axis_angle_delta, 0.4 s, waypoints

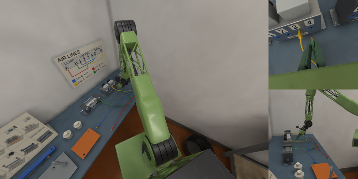R 839 38 64, 50 35 -79, 58 -82 0, 13. Base. Head -23 47. Camera 14 164 877, 63 -27 -73, -39 -92 0

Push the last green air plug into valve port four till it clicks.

position: 1.1 0.9 -0.9; rotation: 0.05 0.21 0.98 0.3; gripper: 0.0
base: 0.0 0.0 0.0
